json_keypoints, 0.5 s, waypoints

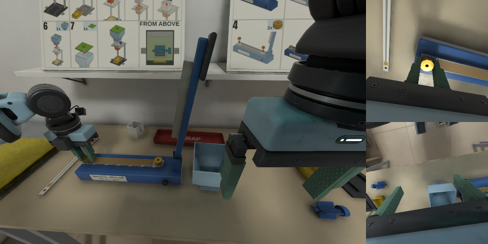R 345 -120 988, 0 0 -100, 0 100 0, 110. L 538 326 826, 1 0 -100, -2 -100 0, 25. Base. Camera 255 0 1153, 84 0 -54, 0 -100 0
{"right": {"points": [345.4, -119.8, 1108.1, 345.5, -184.8, 988.1, 345.5, -54.8, 988.1]}, "left": {"points": [537.0, 326.1, 946.2, 537.9, 303.2, 826.3, 538.8, 348.1, 826.1]}, "base": [0.0, 0.0, 0.000]}

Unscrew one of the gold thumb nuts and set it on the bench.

{"right": {"points": [345.5, -119.5, 1107.9, 345.5, -184.6, 987.9, 345.5, -54.6, 987.8]}, "left": {"points": [537.4, 327.5, 945.7, 547.6, 322.2, 825.9, 530.2, 332.1, 825.6]}, "base": [-0.7, 0.5, 0.000]}
